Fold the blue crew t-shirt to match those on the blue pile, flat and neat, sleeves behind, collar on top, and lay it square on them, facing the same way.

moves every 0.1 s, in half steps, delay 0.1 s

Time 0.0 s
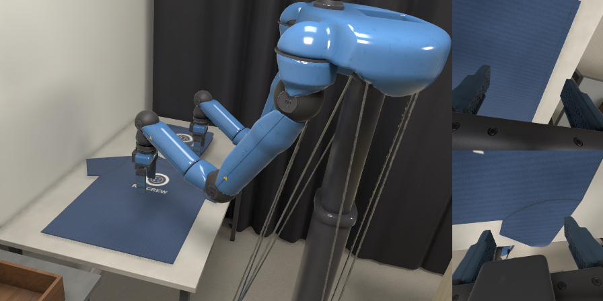C527 R485691618500600500514500599094e545657572 L445681526500600500486500401094e507647482

hold
B500497499
B500490497
B499480495
B498470493
B498462491
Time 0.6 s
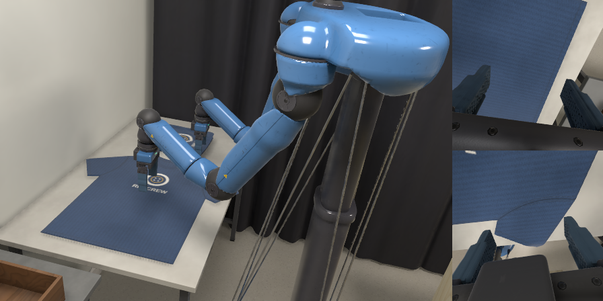C527 R488691626500600501515499599094e548657580 L447681535500600501485501401094e508647490

B498456489
B498452488
B497451488
B497452488
B498455489
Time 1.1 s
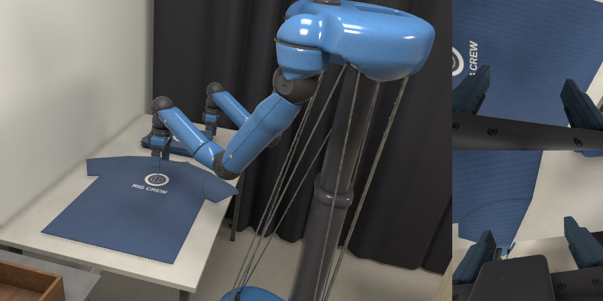C527 R499692657500600500520500598094e556657606 L454681567500600500480500402094e513647519

B498460490
B498467491
B499476493
B500485496
hold
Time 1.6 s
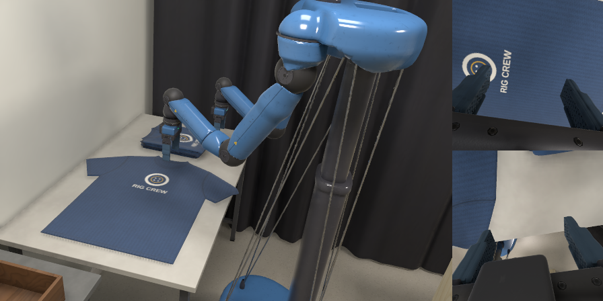C527 R506692675500600499522501597094e562657621 L459681587500600499478499403094e516647535

hold
hold
R500498497
hold
hold
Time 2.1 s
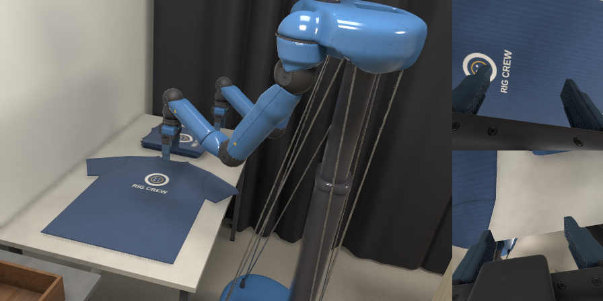C527 R506691674500600500522500597094e562657622 L458681586500600500478500403094e516647536

hold
hold
hold
R498500496500498500460 L498502493500502500460
R497504497500496500460 L501504490500504500460
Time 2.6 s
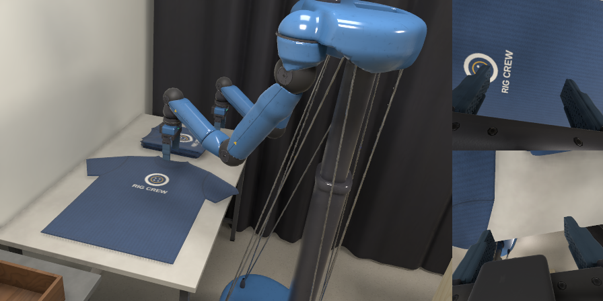C527 R506692674500600500522500598094e562657623 L458681586500600500477500403094e516647536

R496508496500490500460 L500510484500510500460
R494510495500486500500 L497514476500514500500
R491516492500482500500 L495520466500518500500
R488520489500476500470 L496524456500524500467
R486522485500472500500 L494528449500528500500
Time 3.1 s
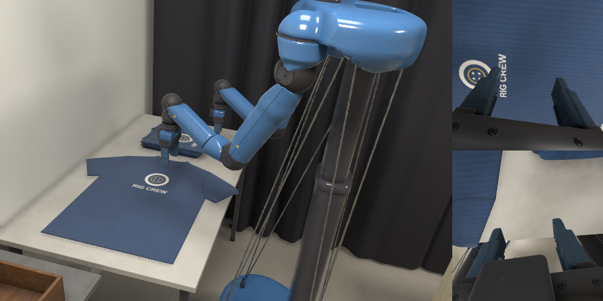C527 R504696672500600500507500600054e562657622 L458686578500600500462500407054e518650531

R484524485501470501500 L494532444500530500500
R484526485500468500500 L494534441500532500500
R484526485500468500500 L495534442500532500500
R484526485500468500500 L494534444500532500500
R484526485500468500500 L494534444499532501500
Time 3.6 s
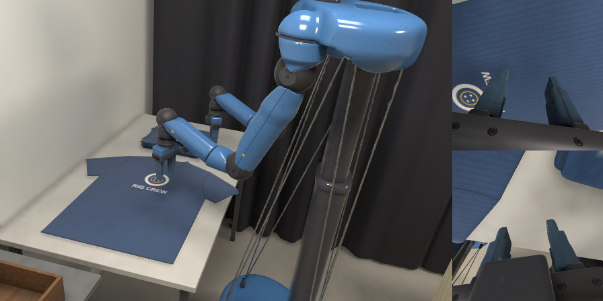C527 R500702669500600500480500598050e562657621 L456694564501600500439501421050e522653524

R484524485499468501500 L495534442499530501500
R484524485499468501500 L495532442500530500500
R484526485501468501500 L492532442500532500500
R484526485501468501500 L494534444500532500500
R484526485500468500500 L494534444499532501500
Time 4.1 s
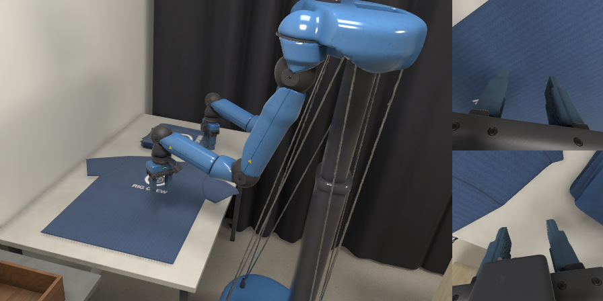C527 R495710664500600500448500586050e561657620 L454705547501600500416501445050e527655516

R484526485500468500500 L495534442499532501500
R484526485500468500500 L495534442500532500500
R484524485500468500500 L492532442500532500500
R484524485500468500500 L492532442499532501500
R484526485499468501500 L495534442499532501500
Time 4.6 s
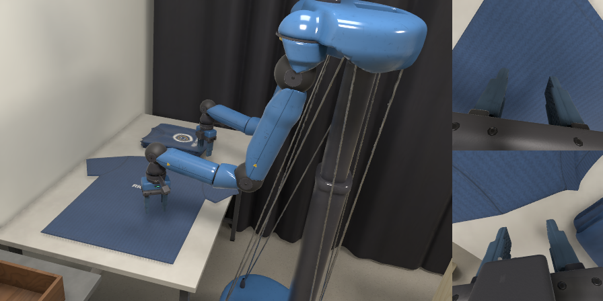C527 R490717660501600500425500566050e559657621 L452714531500600500404500473050e529656512

R482526487499468501500 L495534442500530500500
R484526485500468500500 L494532444500530500500
R485526487501470501500 L494532444499532501500
R485526487501470501500 L494532444499532501500
R485522487500470500500 L495530448500528500500
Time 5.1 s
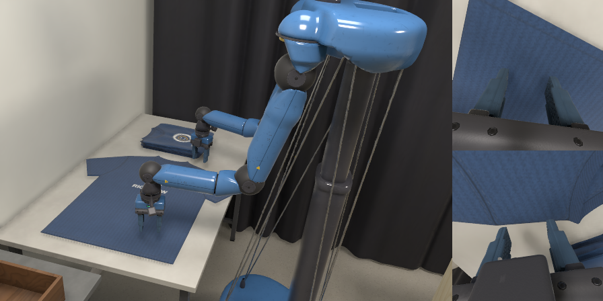C527 R486724657500600500410500543050e557656621 L450723517500600500400500500050e529656509

R487520488500474500500 L494526455500526500500
R490516491499480501500 L495520463499520501500
R493512493499484501500 L497516470499516501500
R494508495500490500500 L499510480500512500500
R497504497500494500500 L499506489500506500500
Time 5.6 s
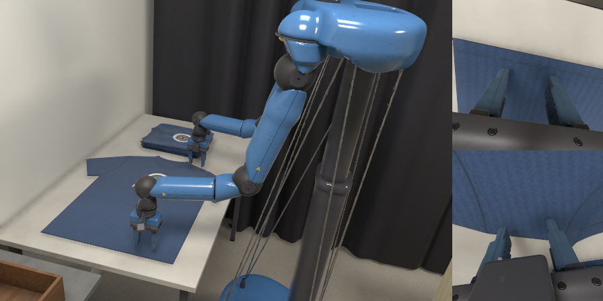C527 R482729654500600500403500523050e554656621 L449729506500600501402500521050e527656507

hold
R500500500
hold
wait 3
R500506500 L500506500
R501514501 L500514500
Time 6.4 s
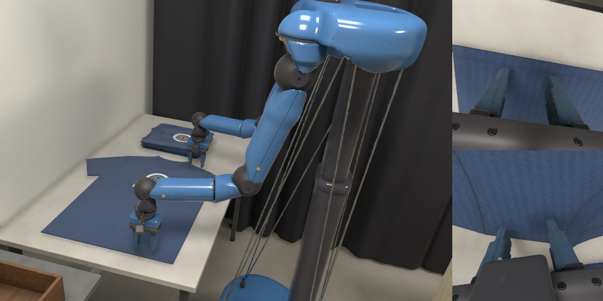C527 R482729654500600500402500522050e554656621 L449729505500600500402500522050e527656507

R500518503 L500518500
R500520503 L500520500
R501518501 L500518500
R501516501 L500516500
hold
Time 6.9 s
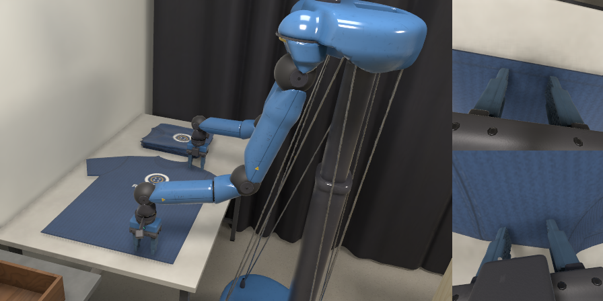C527 R482735655500600500402500522050e552655622 L449735505500600500402500522050e526655507

hold
R500500500
hold
hold
R500502500 L500504500
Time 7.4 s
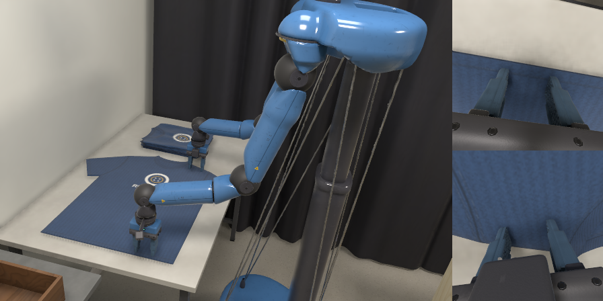C527 R482735655500600500402500522050e552655622 L449735505500600500402500522050e526655507

R500506500 L500506500
R500506500 L500506500
R501506499 L501506501
L501506501
hold
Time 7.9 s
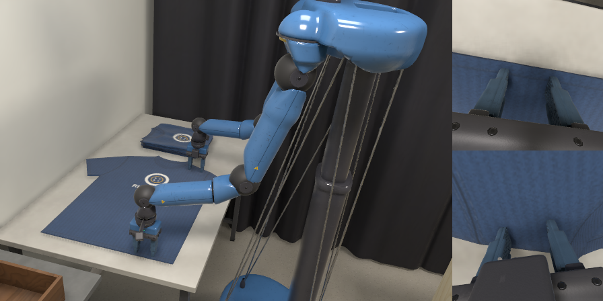C527 R482736655500600500402500522050e552655622 L449736505500600500402500522050e525655507

R500504500
hold
R500504500500500500497 L501506499500500500497
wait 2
R500504500501500499496 L501506501499500499497
hold
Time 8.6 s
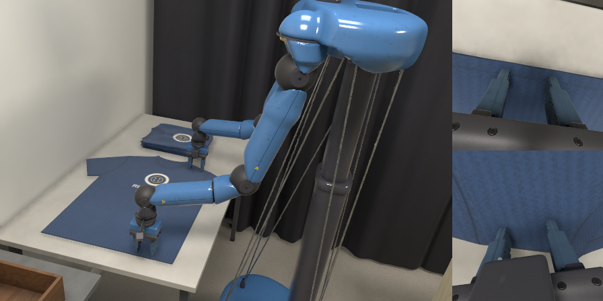C527 R482736655499600500402499522046e552655622 L449736505500600500402500522045e525655507

R501504499500500500497 L500506500501500499497
hold
R500504500500500500497 L503506500500500500497
hold
R501504499500500500497 L503506500500500500497
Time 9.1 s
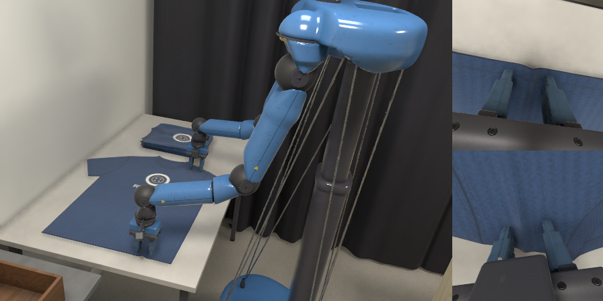C527 R482736655499600500402499522040e552655622 L449736505500600500402500522039e525655507

hold
R500504500499500499497 L501506501501500499497
hold
R501504499500500500497 L501506499500500500497
hold
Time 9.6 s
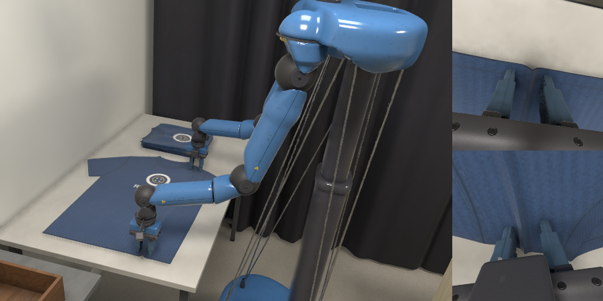C527 R482736655499600500402500522032e552655622 L449736505500600500402500522031e525655507

R500504500501500499497 L503506500499500499497
hold
R501504499500500500497 L500506500501500499497
hold
R500504500499500499497 L503506500500500500497
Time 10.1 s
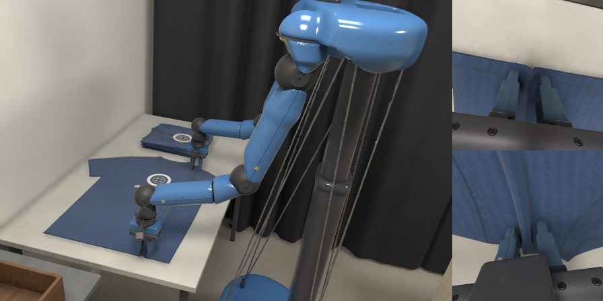C527 R482736655499600500402499522026e552655622 L449736505500600500402500522025e525655507

hold
R501504499500500500497 L501506499501500499497
hold
R501504499501500499497 L503506500499500499497
hold
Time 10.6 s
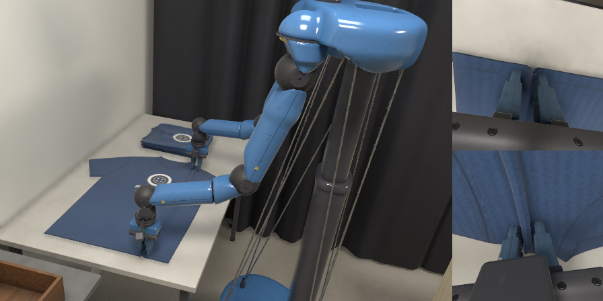C527 R482736655499600500402499522021e552655622 L449736505500600501402500522020e525655507

R500504500500500500497 L500506500500500500497
hold
R503504500499500499497 L503506500501500499497
hold
R500504500500500500497 L500506500500500500497
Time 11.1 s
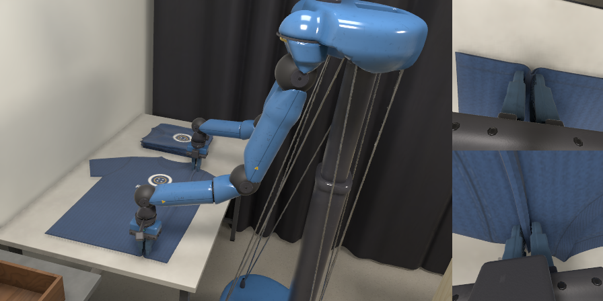C527 R482736655500600500402500522013e552655622 L449736505500600500402500522013e525655507

hold
R501504499500500500497 L503506500499500499497
hold
R500504500501500499497
hold
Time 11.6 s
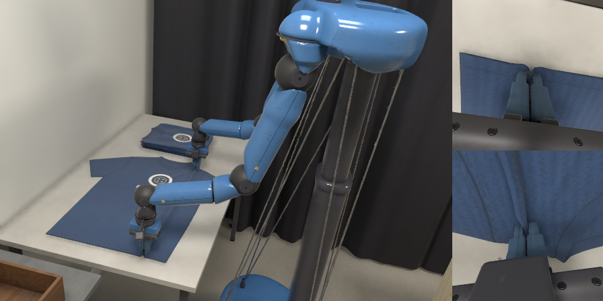C527 R482736655499600500402499522004e552655622 L449736505500600500402500522006e525655507

hold
hold
R500502500 L501502499500500500497
R500498500500500500504 L500498500
R499490501 L500492500
R499482501499500501500 L500484500501500501504
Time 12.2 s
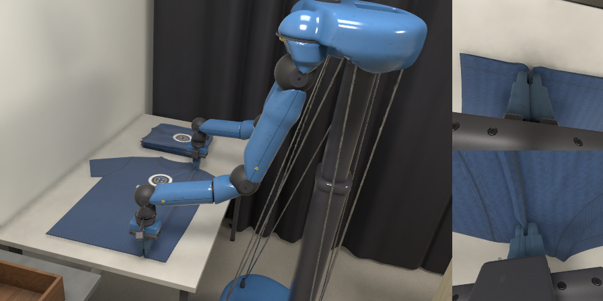C527 R482736655500600500402499522003e552655622 L448736505500600500402500522004e526655507

R497474500 L497474500501500501504
R496468502500500503500 L494468500500500503500
R493460502502500504500 L492460501
R492456503 L492456501502500504500
R486450504502500504500 L487450502502500504500
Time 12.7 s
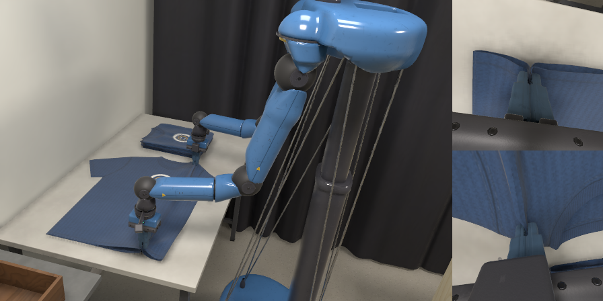C527 R481726655497600501403497522003e554656621 L447726506497600501403497522004e528656507

R485444505500500506500 L485446502502500504500
R483442504500500506500 L482442503500500506500
R480442504502500507500 L479440503501500508500
R476442506502500507500 L476440503501500508500
R475442507502500507500 L475442504502500507500
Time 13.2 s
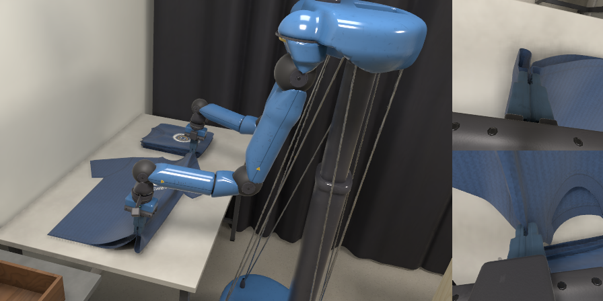C527 R475710657491600502403490522003e553656622 L442710506491600502403491522004e527656507

R471442509502500510500 L471444506503500508500
R469444508502500510500 L468444506503498508500
R469444508502500507500 L469444505502498507500
R468444506502500507500 L468444506501500508500
R468444506501500508500 L469444508502500510500
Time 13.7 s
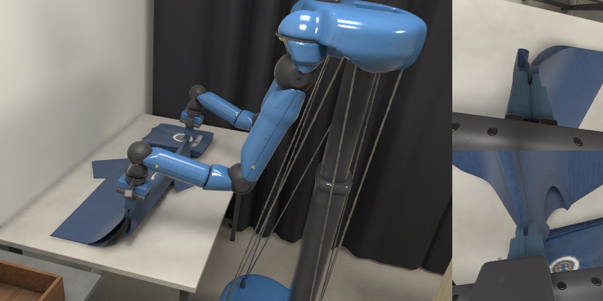C527 R468696658484599504404483522003e549655623 L434696508484599504404484521004e522654507

R469444508502500510500 L468444506502500510500
R468446509502500510500 L468446506502500510500
R466446508502500510500 L466446508502500510500
R466448508503500508500 L466448508502500510500
R466452508503500508500 L466450505501500508500
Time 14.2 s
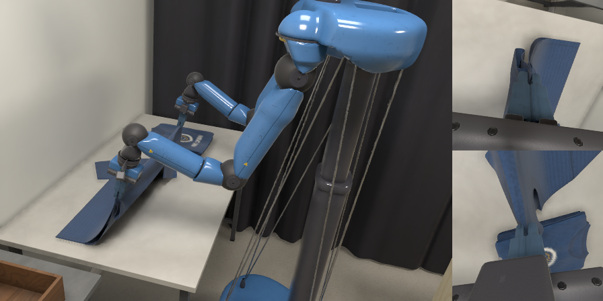C527 R458680661474596506406474521003e541651627 L424680510474596506406474521004e514651507

R469456508501500508500 L469456505502500507500
R473460506501500508500 L472460507502500507500
R476466506502500507500 L476466506502500507500
R480472504502500504500 L480472504500500506500
R485476502502500504500 L485478502502500504500
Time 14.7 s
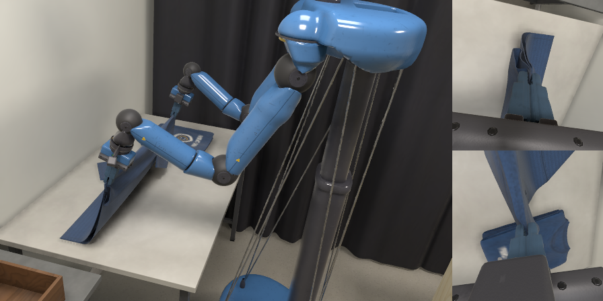C527 R450670662469595507408468521003e535648629 L417670512469595507408468521004e507648507

R487482502 L487482502502500504500
R490488502500500503500 L492488501
R496492502 L494492500
hold
hold
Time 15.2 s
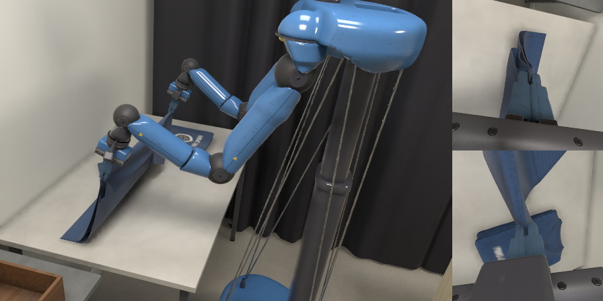C527 R448667663467594507408466521003e533647630 L414667512467594508408466521004e505647507

hold
R500498500
hold
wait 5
R503502500 L503500500
R503504500 L503502500
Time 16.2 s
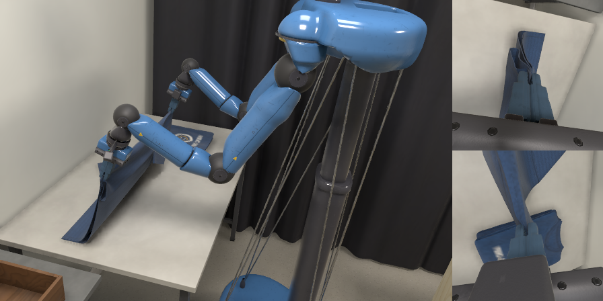C527 R448667663467594507408466521003e533647630 L414667512467594508408466521004e505647507

R503506500 L503506500
R506510500 L504512498
R507516498 L507516498
R508520499 L510520498
R513524498 L511524496
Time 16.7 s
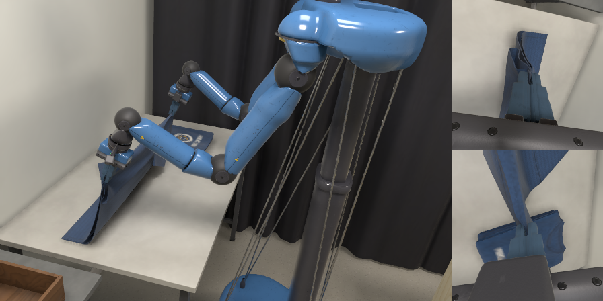C527 R450671663467594507408466521003e536649629 L416671512467594508408466521004e508649507

R514528496 L514528496
R514530496 L517532496
R518536497 L518534495
R522538496 L521536494
R527540494 L525540496
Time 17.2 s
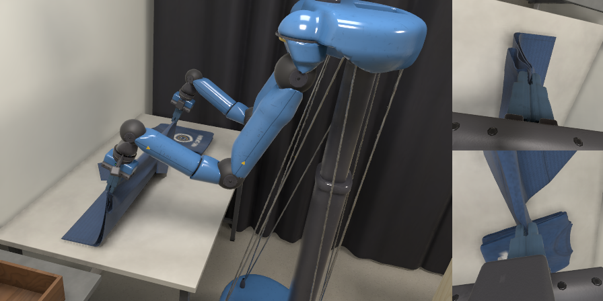C527 R453679662467594507408466521003e541651627 L420679511467594508408466521004e513651507

R529538494 L529540494499500501500
R529536494 L531538492
R532536494 L531536492
R534536492 L534536492
R535536494 L536536492
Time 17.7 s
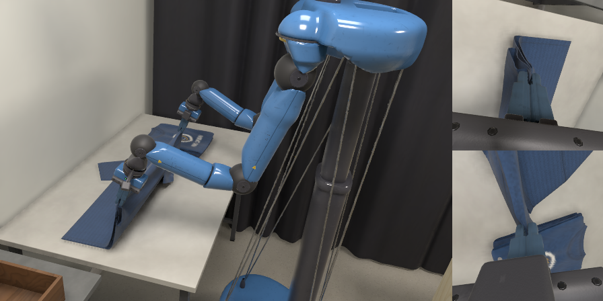C527 R462690660467594507408466521003e550655623 L428690510467594507408466521004e523655507

R535534494 L536534492
R536534492 L536534492
R539534492 L538534491
R539534492 L538534491
R539534492 L538534491
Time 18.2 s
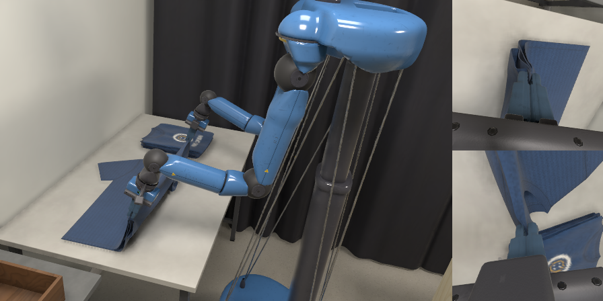C527 R473701657467594507408466521003e563658618 L439701507467594507408466521004e537658507

R538534491 L536534492
R536534492 L538534493
R536534492 L538534493
R536534492 L536534492
R536534492 L535534491
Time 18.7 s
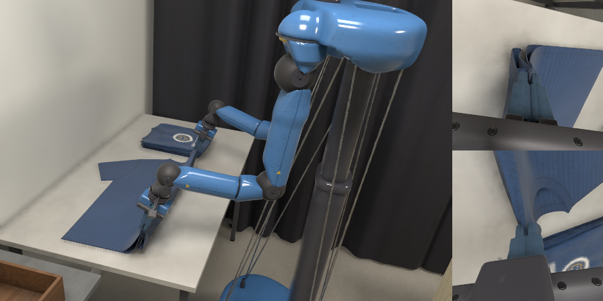C527 R483710655467594507408466521003e572658613 L449711505467594507408466521004e548658507

R536536492 L535536491
R536536492 L536536492
R535536494 L536536492499500499500
R535534494501500499500 L536534492
R536534492 L536534492
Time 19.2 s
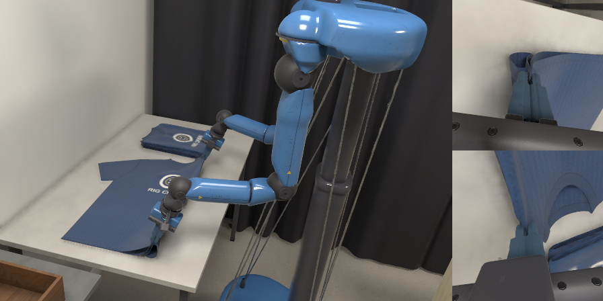C527 R492720653467594507408466521003e580658608 L459720503467594507408467521004e557658508

R536534492 L536534492501500499500
R536532492 L536532492
R536530492499500499500 L535528491
R532526494 L531524492499500499500
R529522494 L529522494
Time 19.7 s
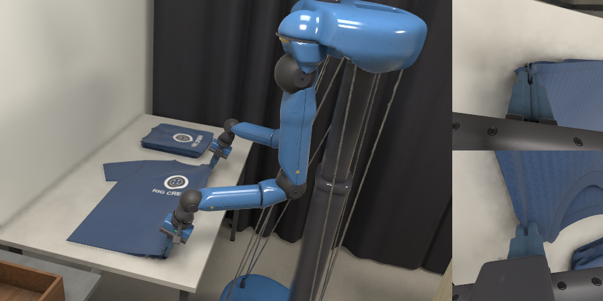C527 R502729651468594507408467521003e586657604 L468729500469595507408468521004e564657510

R527518494501500499500 L527520494
R524514494 L524516494
R520512496500500497500 L521512494499500499500
R515510498 L517508496
R513508498 L513508498
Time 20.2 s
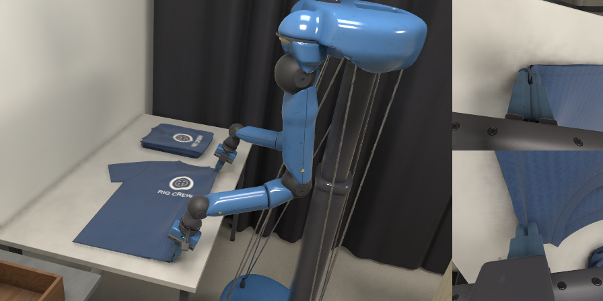C527 R508733649469595507407469521003e589656601 L474733499469595507407469521004e568656511

R510504498 L507506498
R506502500 L504502498
R503502500 L504500498501500499500
hold
L500500500
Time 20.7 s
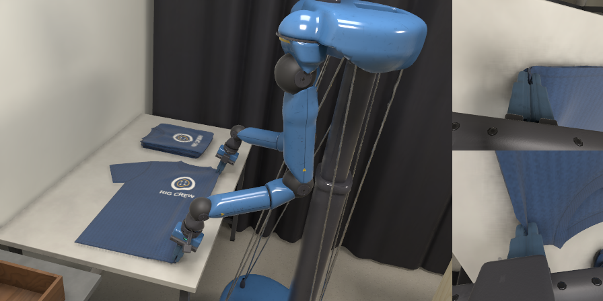C527 R509734649469595507407469521003e590656600 L476734499470595507407469521004e568656512

hold
R500498500500500500524 L500500500500500500524
hold
R500500500
hold
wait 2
